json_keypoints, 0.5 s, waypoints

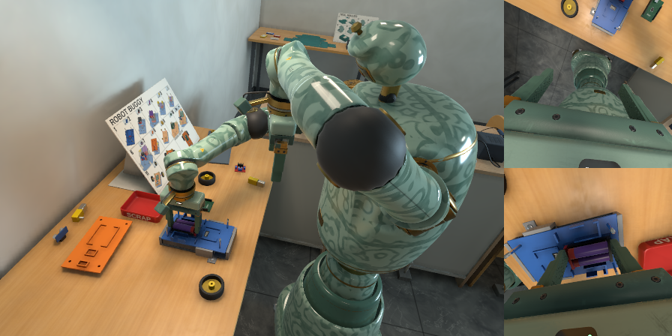R 557 44 62, 0 -1 -100, 98 -21 0, 72. L 333 103 350, 0 0 -100, 0 -100 0, 110. Base. Camera 413 679 728, -4 -82 -57, -100 -1 9
{"right": {"points": [556.6, 44.4, 182.5, 512.1, 53.4, 62.3, 601.8, 34.1, 62.6]}, "left": {"points": [333.5, 102.6, 469.8, 333.4, 37.6, 349.8, 333.3, 167.6, 349.8]}, "base": [0.0, 0.0, 0.000]}

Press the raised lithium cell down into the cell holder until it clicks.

{"right": {"points": [556.4, 44.2, 188.2, 511.6, 53.2, 68.1, 601.2, 33.9, 68.3]}, "left": {"points": [333.8, 102.3, 469.3, 333.8, 37.2, 349.3, 333.6, 167.2, 349.3]}, "base": [0.1, 0.1, 0.000]}
